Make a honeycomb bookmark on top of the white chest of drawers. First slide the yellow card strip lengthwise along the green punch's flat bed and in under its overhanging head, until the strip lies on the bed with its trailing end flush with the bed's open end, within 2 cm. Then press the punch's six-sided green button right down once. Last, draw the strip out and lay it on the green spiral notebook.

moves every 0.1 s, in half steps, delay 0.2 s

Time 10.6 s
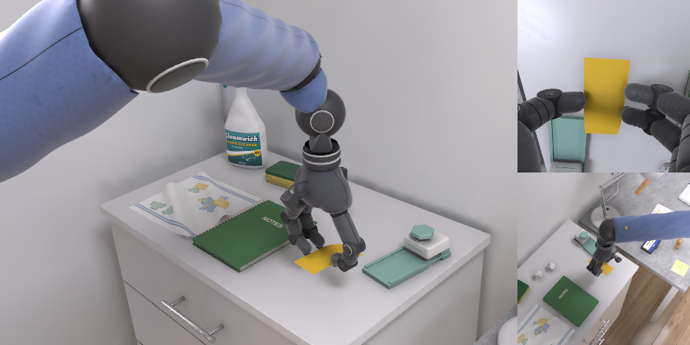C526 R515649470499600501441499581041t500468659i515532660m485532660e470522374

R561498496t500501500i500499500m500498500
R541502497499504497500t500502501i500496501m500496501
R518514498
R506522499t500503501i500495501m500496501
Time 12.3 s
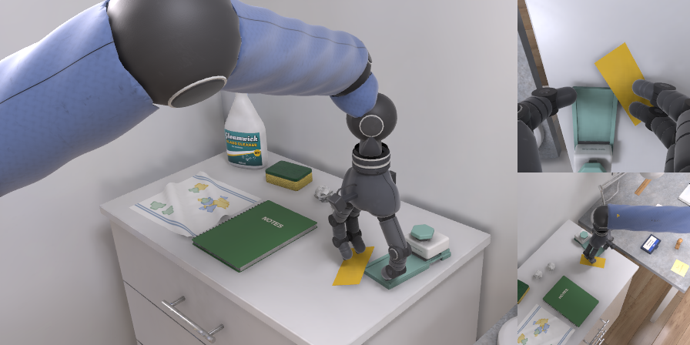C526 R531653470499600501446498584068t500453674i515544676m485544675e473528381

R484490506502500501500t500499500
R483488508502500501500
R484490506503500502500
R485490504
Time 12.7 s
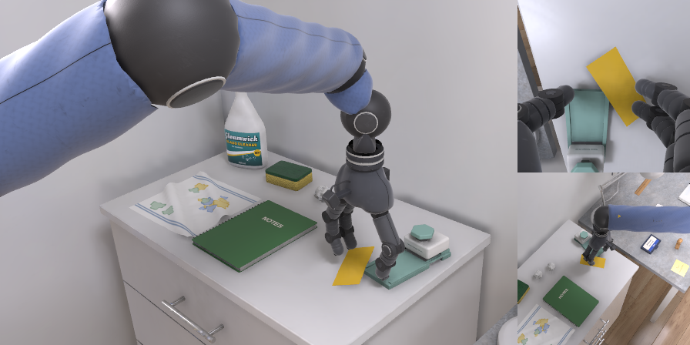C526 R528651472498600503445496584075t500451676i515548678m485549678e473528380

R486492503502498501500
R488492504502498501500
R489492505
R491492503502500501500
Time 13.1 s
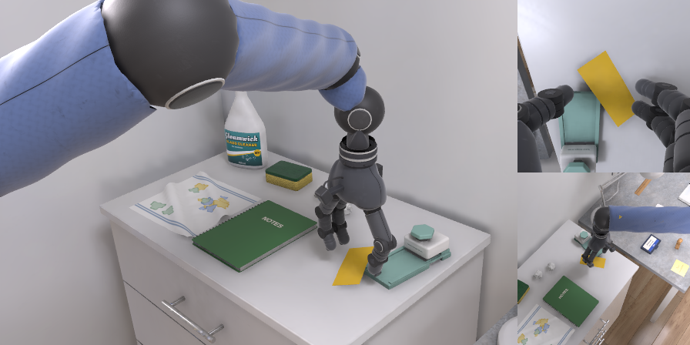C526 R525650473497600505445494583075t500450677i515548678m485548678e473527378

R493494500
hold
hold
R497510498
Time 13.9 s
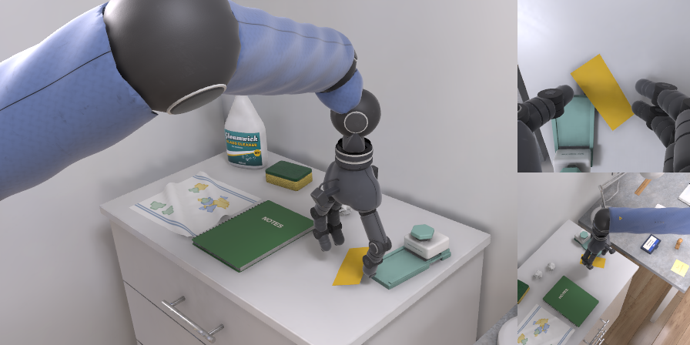C526 R523651474496600505445493583075t500450677i515548678m485548678e474529378

R493508503
R492502509
R487500515
R483500518
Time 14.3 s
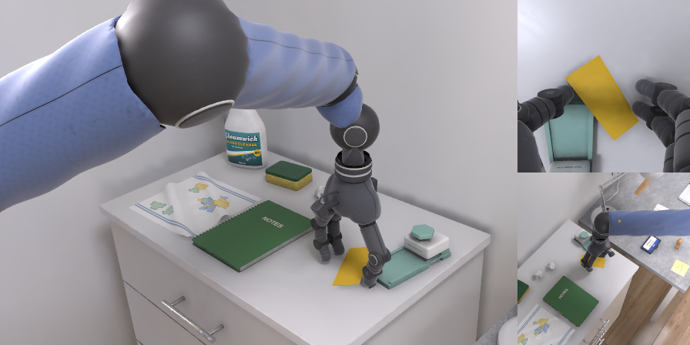C526 R523657475497600506445493583076t500450677i515548678m485548678e475532378

R482500519
R483500518t500502500
R480500518
R478500514t500503500
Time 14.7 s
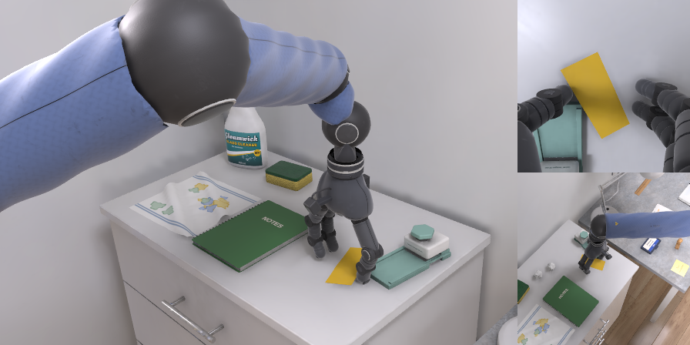C526 R521657478497600505444494583077t500449677i515548678m485548678e475532381

R474500509
R472500505t500503500
R471500504t500503500
R470500501
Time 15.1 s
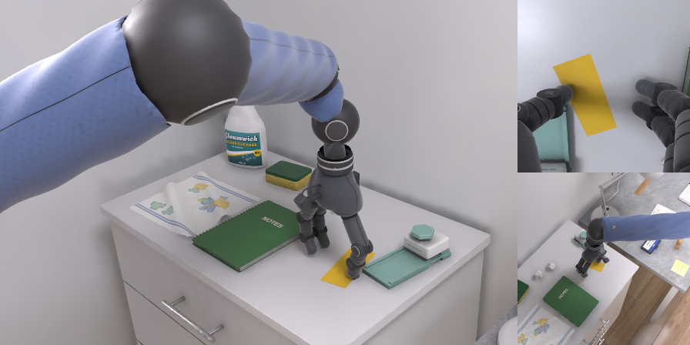C526 R517657482497600505444494583076t500450676i515548678m485548678e475533382

R473498501t500505496i500496496m500496496
R484492499t500509490i500488485m500488485
R495484497t500511485i500488484m500488484
R506482495500500500500t500509493i500499500m500499500
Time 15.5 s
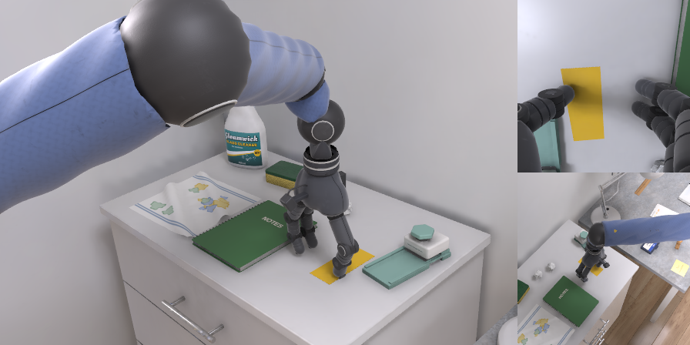C526 R511657483497600505444494583072t500453676i515547677m485547677e475533381

R513488495497500498500t500508498i500496502m500496502e497494522
R516492494t500498500i500498495m500498495
R516492494497500498500t500497497i500498493m500498493
R516492494495500497500t500499496i500503500m500503500
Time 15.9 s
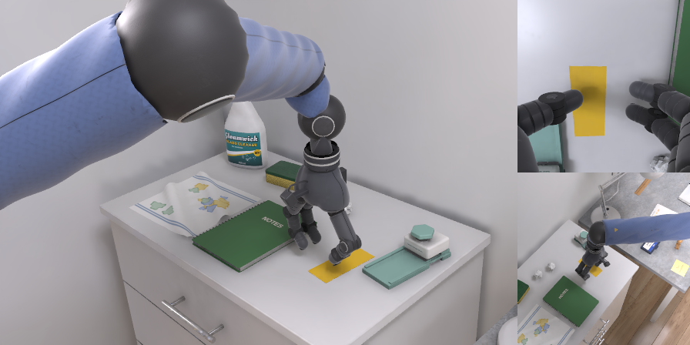C526 R512655482498600505444495583050t500466664i515538669m485538669e474531381

R513492495495500497500t500507496i500496500m500496500
R508494496t500499499i500499497m500499497
Rt500499502i500499499m500499499
Rt500504499i500496498m500496498
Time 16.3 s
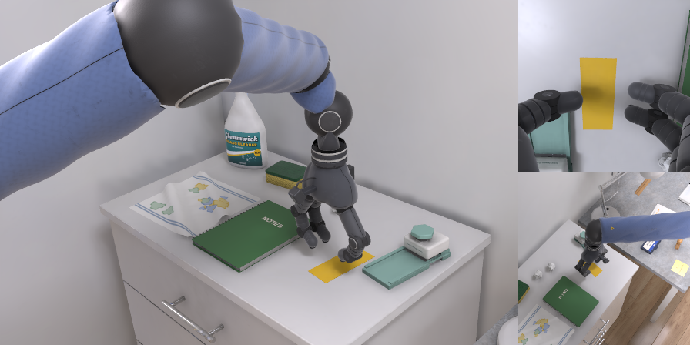C526 R516654481499600501444498583047t500466660i515536665m485536665e473529384

Rt500499499i500501499m500501499
R497500498
R499512497500496500500
R503526495500492500500
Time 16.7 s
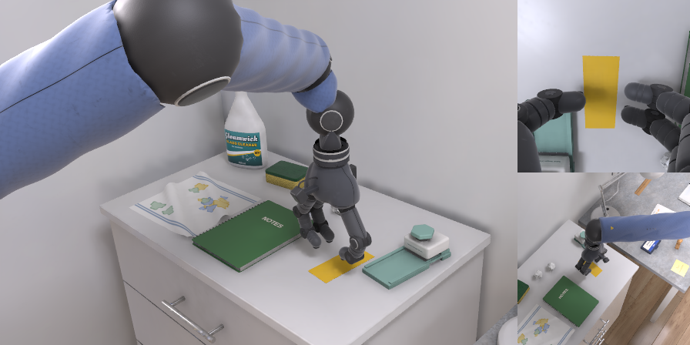C526 R517654481499600501444499583042t500468660i515532662m485532662e473529385

R502530494
R498524496500498500500
R497516498
R498512499
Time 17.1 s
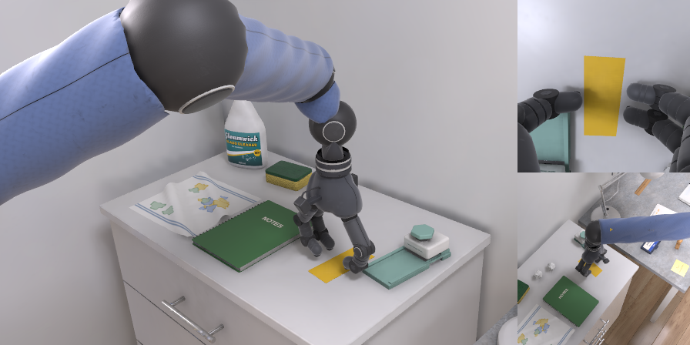C526 R518659481499600501441499581048t500464660i515535661m485535661e475532385

hold
Rt500499500
Rt500503499i500496499m500496499
Rt500511499i500489499m500489499
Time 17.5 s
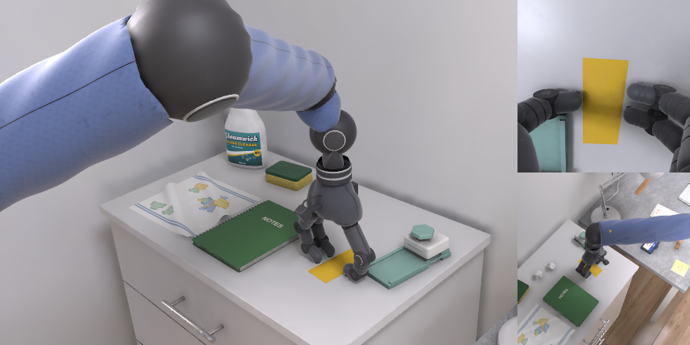C526 R518662481499600501441499581047t500464659i515535661m485534661e475534386

Rt500511500m500488500
R497500498t500505500i500497500m500497500
Rt500503498i500498498m500498498
Rt500504497
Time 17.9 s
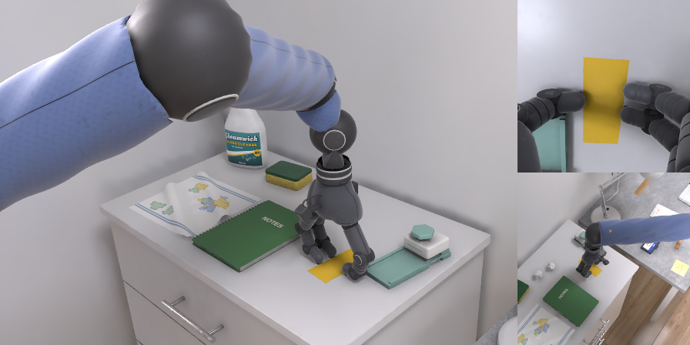C526 R518662481499600501441499581041t500467660i515531661m485531661e475534386

Ri500497498m500497498
hold
hold
R497490498
R497480498
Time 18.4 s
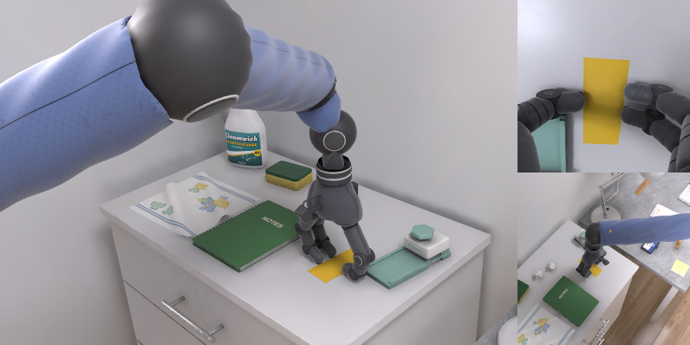C526 R518662481499600501441499581041t500467659i515531660m485531660e475534386

R496470499
R497462498
R502454494
R510452490
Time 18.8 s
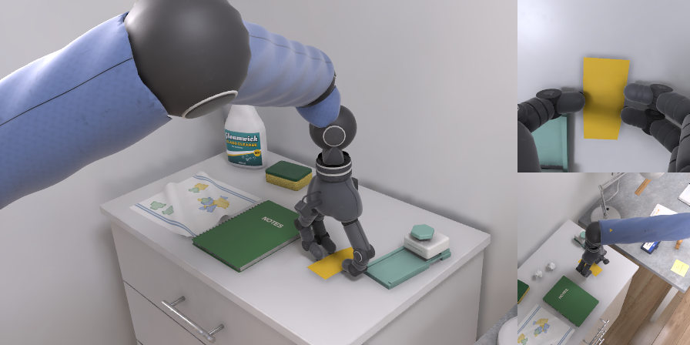C526 R518660481499600501441499581041t500467659i515531660m485531660e475532385

R522462481500502500500
R535478470
R548490458500504500500
R555492455
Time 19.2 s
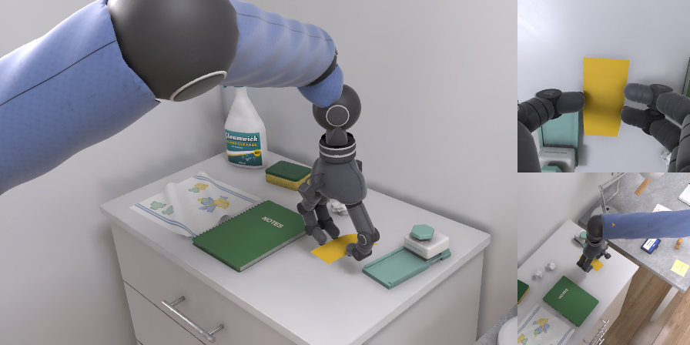C526 R519651479499600501441499581041t500467659i515531660m485531660e473527383

R545496463498504499500e502504504
R528502473e503506509
R513512485
R503522492
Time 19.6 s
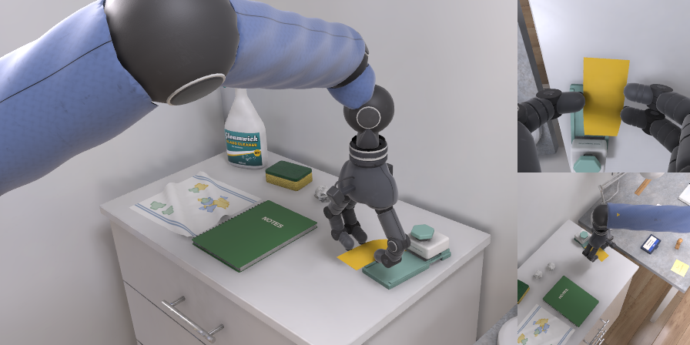C526 R531650470499600501444498583041t500467659i515531660m485531660e473527381

R501516496
hold
hold
hold
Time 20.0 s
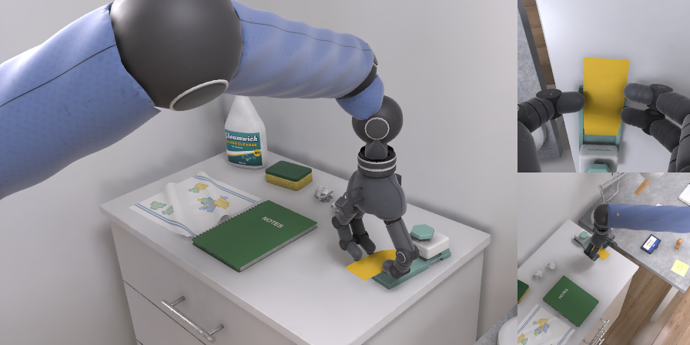C526 R534654468499600500444499583041t500467659i515531660m485531660e474529381

hold
hold
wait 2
R496508499
R497520501
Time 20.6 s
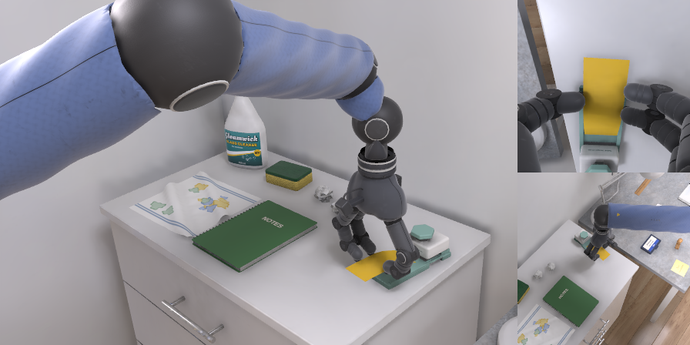C526 R534654468499600500444499583041t500467659i515531660m485531660e474529381

R502520501
R505510503
R510502507
R515496510
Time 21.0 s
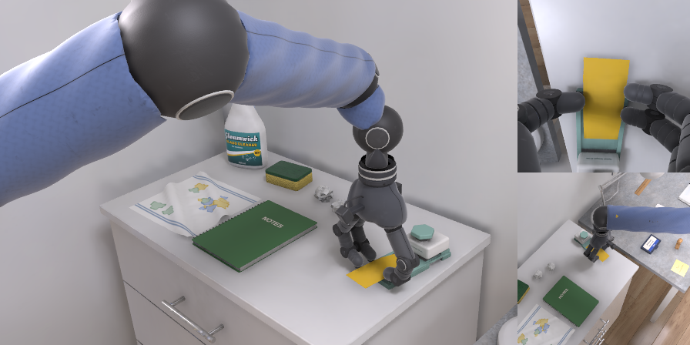C526 R534658469499600500444499583041t500467659i515531660m485531660e475531382

R515496510
R518496510
R518496510
R518496510
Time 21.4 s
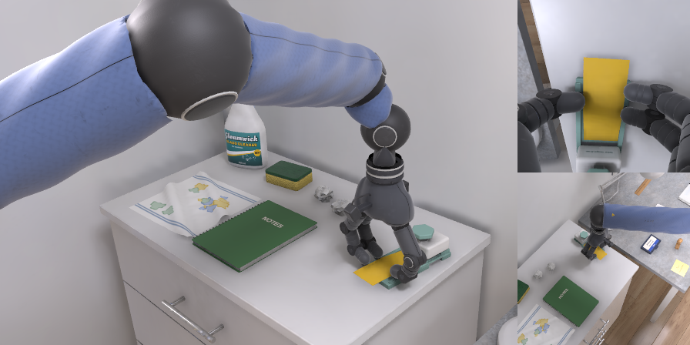C526 R538659471499600500444499583041t500467659i515531660m485531660e475533385

R517496511503500499500
R517496511
R515496510
R515496510t500503499i500498499m500498499
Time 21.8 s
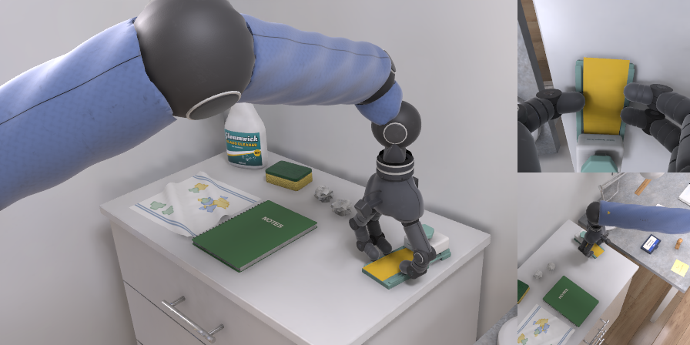C526 R542659474499600501444498583041t500467659i515531660m485531660e476535390

R508496506t500501500i500499500m500499500
Rt500499500i500501500m500501500
Rt500498500i500502500m500502500
Rt500496500i500504501m500504501
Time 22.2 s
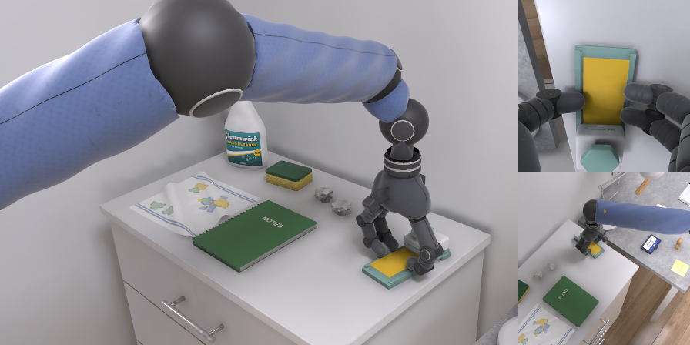C526 R545659476499600501444499583041t500467659i515531660m485531660e476536394

hold
hold
Ri500501500m500501500
hold
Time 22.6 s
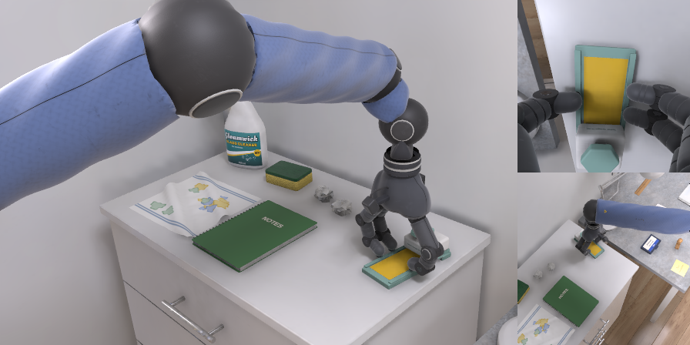C526 R545659476499600501444498583049t500463659i515535661m485535661e476536394

hold
hold
hold
R498494496
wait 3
R497486498
R498474496t500504500i500496499m500496499
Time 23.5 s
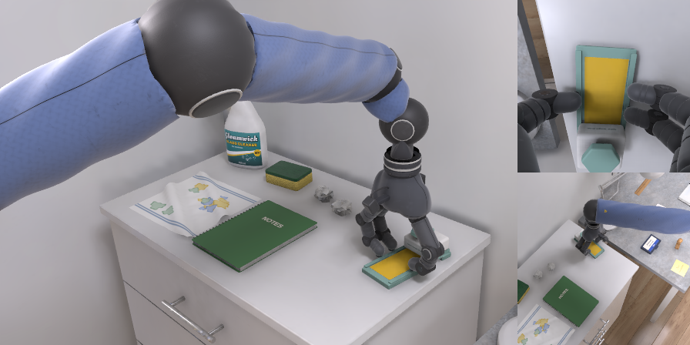C526 R545658476499600501444498583049t500463659i515535661m485535661e476535393

R497468498t500505500i500495499m500495499
R497466498
R497458498t500504500i500495500m500495500
R497452498500502500500t500505500i500495500m500495500
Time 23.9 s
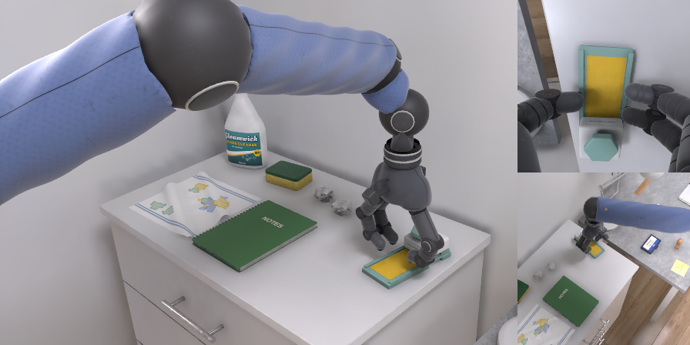C526 R545655476499600501444498583043t500466659i515532660m485532660e475533393

R496454499t500503499i500498499m500498499
R497462498t500507497i500495498m500495498
R498478499t500499499i500499499m500499499
Rt500503499i500495499m500495499
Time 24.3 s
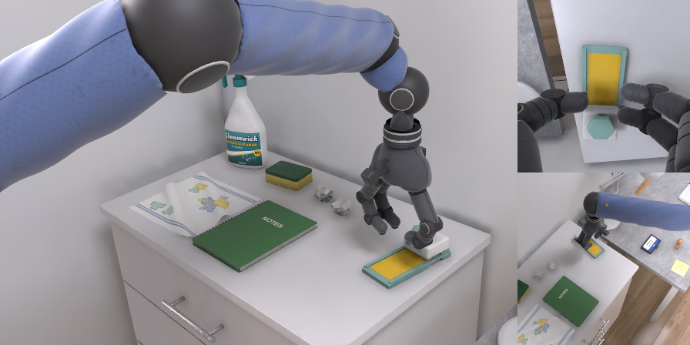C526 R545645476499600502445498583033t500472658i515527660m485527660e473529393

R497498498t500499501i500500501m500500501
Rt500502500i500498500m500498500
R499496497t500502501i500497501m500497501
R510496507t500504501i500496501m500496501
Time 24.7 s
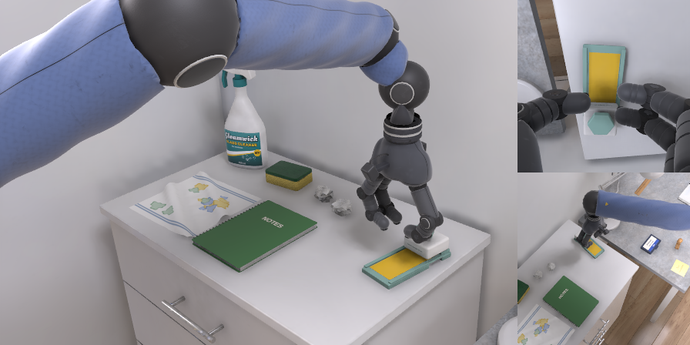C526 R545644476499600501445498583028t500474658i515524659m485524659e472527393

R521498515t500504501i500496501m500496501
R526498518t500504500i500495500m500495500
R530498520t500503500
R528496519t500503500
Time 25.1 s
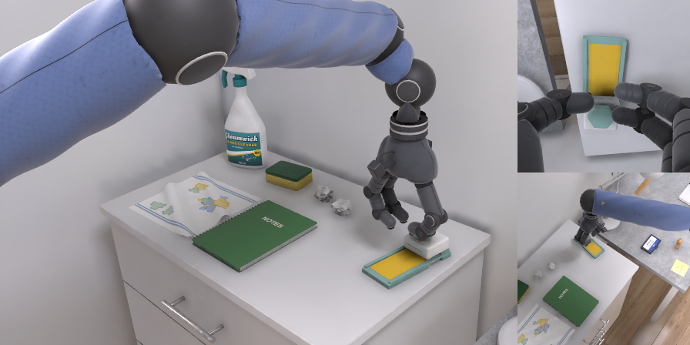C526 R549644478499600501445498583020t500478659i515520660m485520660e472528397

R525498517t500500499
R517506511t500504497i500496498m500496498
R509516504t500500499i500499500m500499500
R503518499t500503499i500497499m500497499
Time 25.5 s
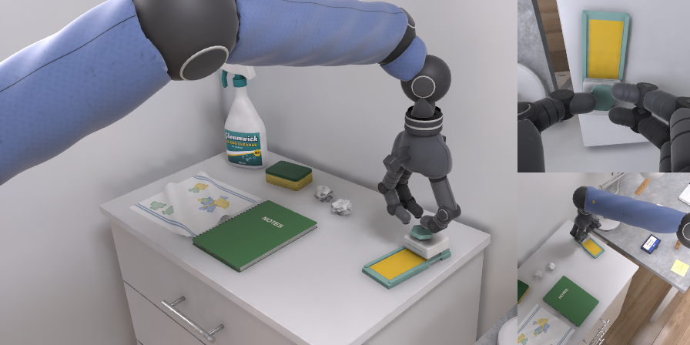C526 R555644483499600501445498583014t500480658i515517660m485517660e471531408

R498518499t500499502i500500501m500500501
R497518498t500500502i500501501m500502501
R497520498i500502501m500502501
R497524498m500502501
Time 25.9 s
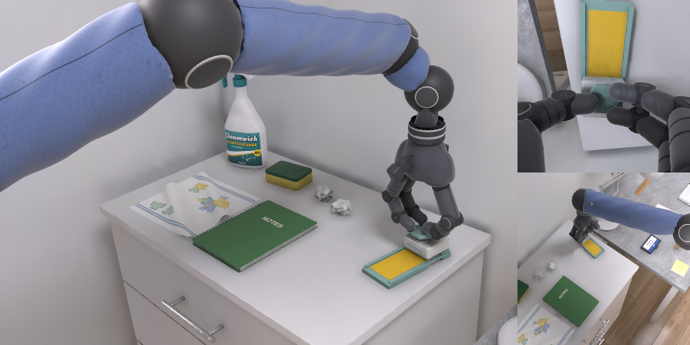C526 R556649483499600501445498583010t500482657i515515659m485514659e472534410

R497532498i500502501m500502501
R497540498t500499503i500503502m500503502
R498548496
Rt500499503i500501502m500501502
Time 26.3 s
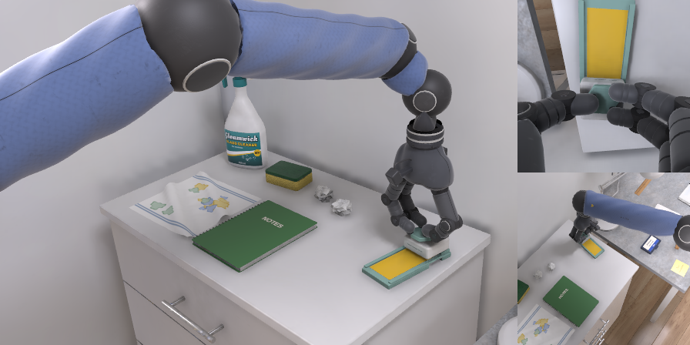C526 R556651484500600501445499583009t500483656i515514658m485515658e473535410

R499540494t500500502i500500502m500499502
Rt500503501i500497501m500497501
Rt500504501i500496501m500496501
R498536492
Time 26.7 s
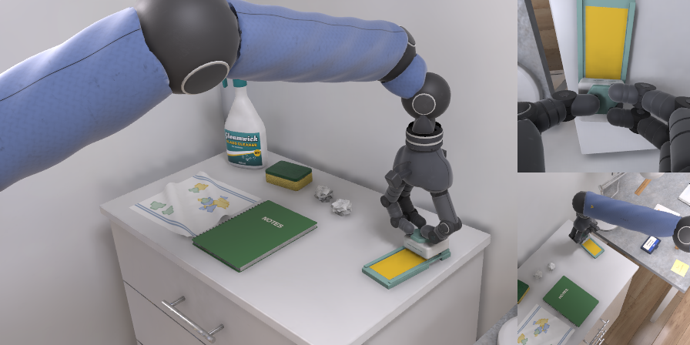C526 R556652484500600502445499583007t500484654i515514656m485514656e473536411

R500522490t500500503i500500503
R501508488t500498504m500500504
R500490490t500497504i500502503m500501503
R496474492t500496504i500503503m500503503
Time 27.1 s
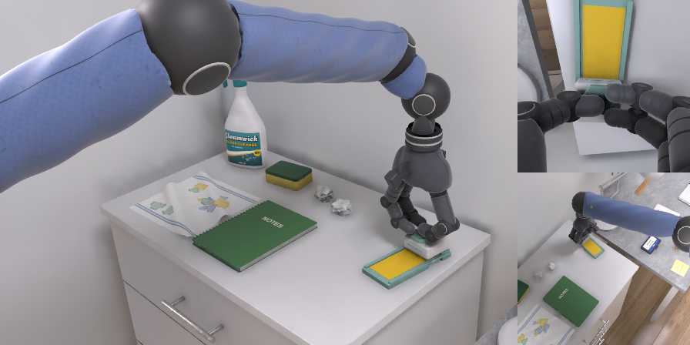C526 R556652485499600502445498583000t500489653i515511655m485511655e473536411

R495464494t500496503i500503502
R493464495i500503502m500503502
R495474497t500497501i500503501m500503501
R497484498t500496501i500504501m500504501
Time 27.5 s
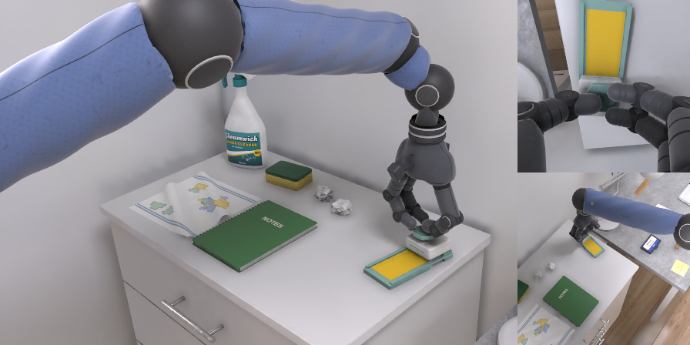C526 R557648483499600502445498583004t500486656i515513658m485513658e472533409

R498492499t500493501i500507501m500507501
R498494499t500495501i500504501m500504501
R498492499t500493501i500507501m500507501
R498492499t500497500i500503500m500503500
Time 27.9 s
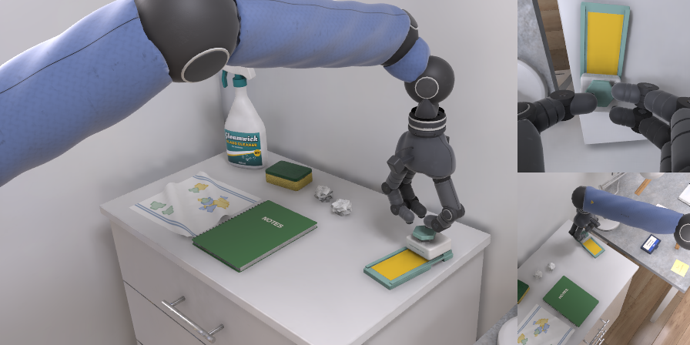C526 R557645483499600501445498583016t500480658i515519660m485519660e471532410

R498492499t500494500i500506500m500506500
R498492499t500498500i500503500m500502500
Rt500494501i500506500m500506500
R498494499t500497501i500503500m500503500
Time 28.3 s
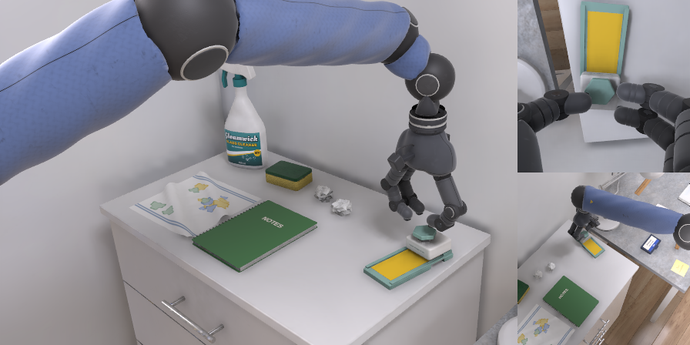C526 R557644484499600501445498583028t500474658i515524660m485524660e471531411

R498492499t500494500i500506500m500506500
R498492499t500498500i500502500m500502500
R498494499t500494500i500506500m500506500
R498494499500498500500t500498500i500502500m500503500
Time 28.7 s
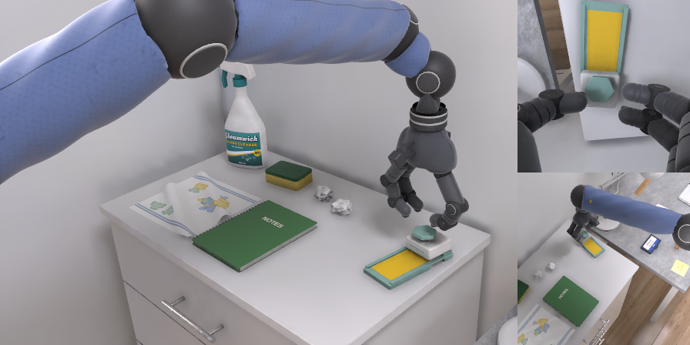C526 R557643484499600501445498583038t500469659i515530660m485530660e471531411

R498492499t500495503i500506504m500506504
Rt500496504i500505505m500505505
R497494498t500495506i500506507m500506507
Ri500503504m500503504
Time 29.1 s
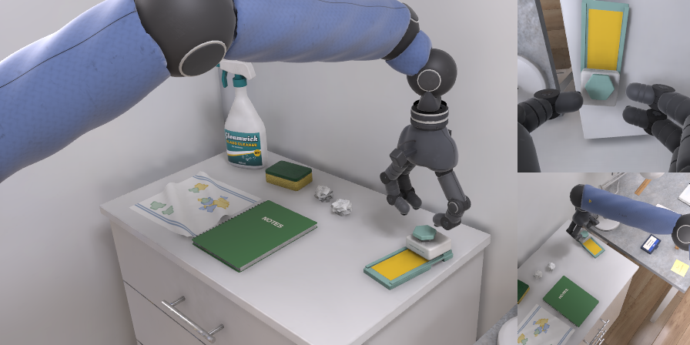C526 R558642484499600501444499583048t500464660i515535663m485535663e470531412

hold
hold
hold
Rt500498502i500503504m500503504
R497498498t500496505
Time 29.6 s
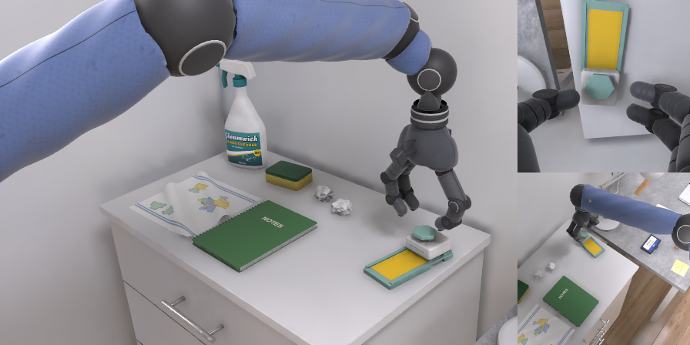C526 R558642484499600501444499583057t500460666i515539668m485539668e470531412

R497502498i500503504m500503504
R497502498t500496506i500503505m500503505
R497502498m500502504
R497502498t500497505i500503505m500503505
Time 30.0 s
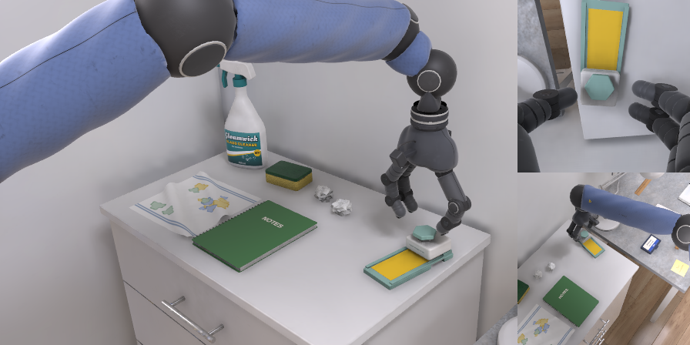C526 R558643484499600501444499583065t500456671i515543672m485543672e470531413

R498504496t500498503
R498506496t500497502i500502502m500503502
R497512498
R497522498i500501500m500501500
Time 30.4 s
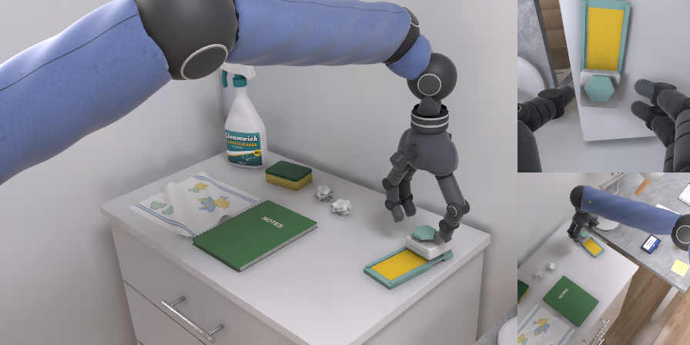C526 R558645484499600501444499583073t500452676i515547678m485547678e471532412

R497532498
R497534498
R497530498
R497516498
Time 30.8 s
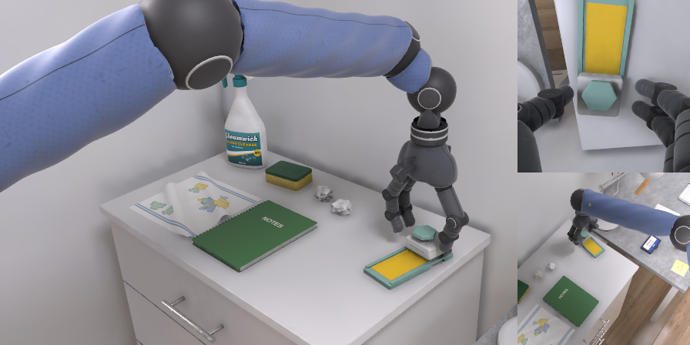C526 R558650484499600501444499583075t500451677i515548678m485549678e472535413

hold
hold
Rt500504496i500496496m500496497
Rt500509490i500488485m500488485
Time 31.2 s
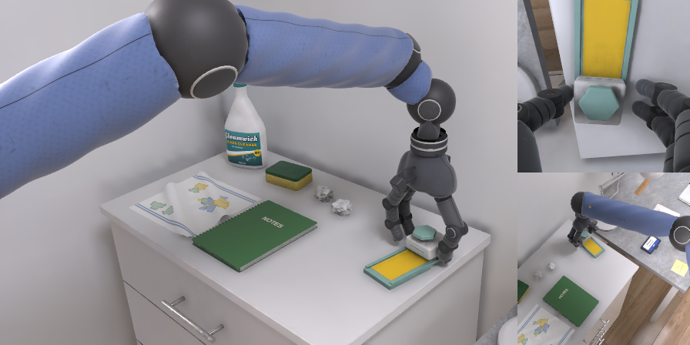C526 R558655484499600501444499583075t500450677i515548678m485549678e473537412

Rt500512484i500488484m500488484
Rt500510495i500500503m500500503
Rt500506506i500500510m500500510
Rt500510507i500492507m500492507
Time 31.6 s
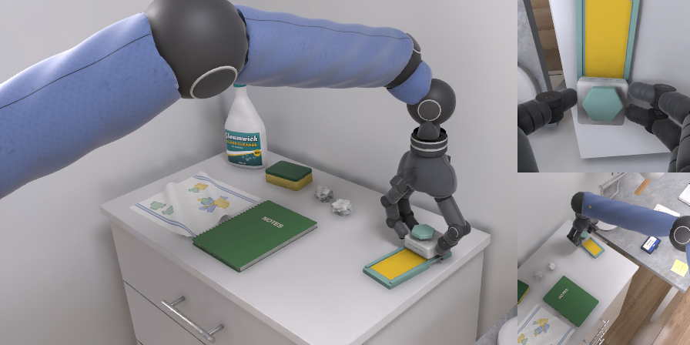C526 R558655484499600501444498583056t500459665i515538665m485538665e473537412

Rt500509503i500485499m500485499
Rt500512494i500485492m500484492
Rt500513493m500486492
Rt500514493
